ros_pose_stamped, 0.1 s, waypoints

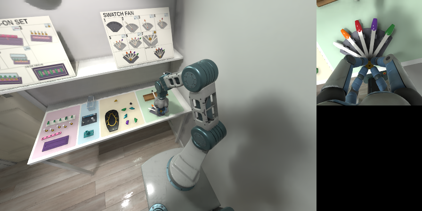R 488 -35 43, 0 0 -100, -84 -54 0, 17, tips 0 -18 158, 19 0 157, 0 18 157, -18 0 157. Base. Camera 13 140 725, 61 -19 -77, -30 -95 0
pose: {position: {x: 0.4884, y: -0.0347, z: 0.0426}, orientation: {x: -0.878, y: 0.478, z: 0.001, w: 0.002}}
gripper: {position: 0.0170}
thumb: {thumb_x: 0.0000, thumb_y: -0.0176, thumb_z: 0.1575}
index: {index_x: 0.0189, index_y: 0.0000, index_z: 0.1569}
middle: {middle_x: 0.0000, middle_y: 0.0184, middle_z: 0.1571}
ring: {ring_x: -0.0178, ring_y: 0.0000, ring_z: 0.1568}
base: {forward: 0.0000, left: 0.0000, turn_left: 0.000}

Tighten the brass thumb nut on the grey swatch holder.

pose: {position: {x: 0.4886, y: -0.0347, z: 0.0438}, orientation: {x: -0.885, y: 0.465, z: 0.001, w: 0.001}}
gripper: {position: 0.0031}
thumb: {thumb_x: 0.0000, thumb_y: -0.0166, thumb_z: 0.1575}
index: {index_x: 0.0179, index_y: 0.0000, index_z: 0.1569}
middle: {middle_x: 0.0000, middle_y: 0.0184, middle_z: 0.1580}
ring: {ring_x: -0.0168, ring_y: 0.0000, ring_z: 0.1568}
